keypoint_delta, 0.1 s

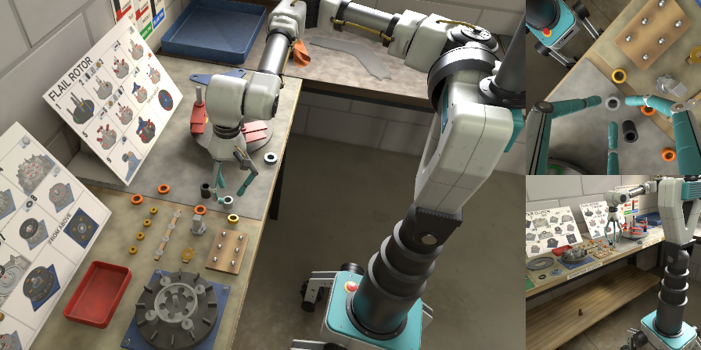R -47 766 654, 0 100 0, -100 0 -3, 44, tips 0 -28 200, 24 14 199, -25 14 200. Base. Camera 1624, 4 73 68, 100 -5 0

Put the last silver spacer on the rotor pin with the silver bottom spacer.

R500526502496500500505500500t500500500i500500500m501500500 B500500500
